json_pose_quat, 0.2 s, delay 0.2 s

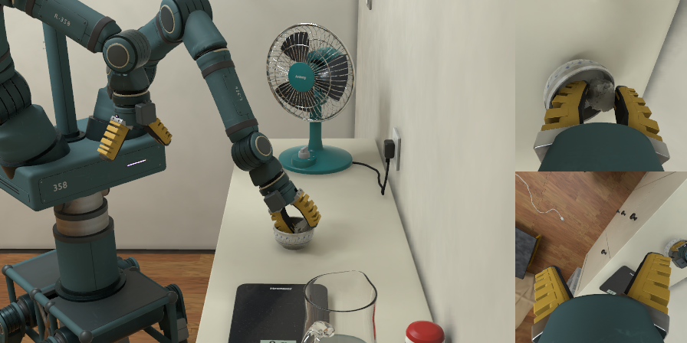R 539 -120 262, 0 0 -100, 0 100 0, 87. L 685 186 48, 47 29 -83, 70 44 56, 37. Camera 1635 -784 727, -69 62 -38, 67 74 -2
{"right": {"position": [0.539, -0.120, 0.262], "rotation": [0.000, 0.000, 1.000, 0.000], "gripper": 0.087}, "left": {"position": [0.685, 0.186, 0.048], "rotation": [0.143, 0.462, 0.837, 0.254], "gripper": 0.037}}

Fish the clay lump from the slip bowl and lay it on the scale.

{"left": {"rotation": [0.143, 0.463, 0.837, 0.255], "gripper": 0.027}}
